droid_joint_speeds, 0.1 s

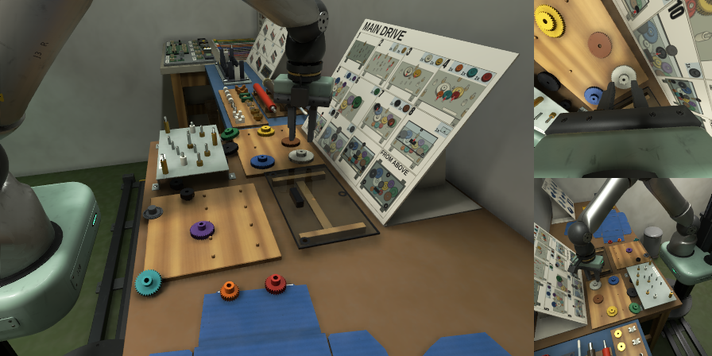R joints 15 39 42 89 -28 63 -26, 585 133 66, 0 0 -100, 87 -50 0, 28. Torso joints 396. Base. Camera 363 -484 362, 19 83 -53, 97 -24 -2

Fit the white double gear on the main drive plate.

[-0.02, 0.07, -0.05, 0.05, -0.05, -0.12, 0.03, 0.74, 0.000, 0.000, 0.000, 0.00]
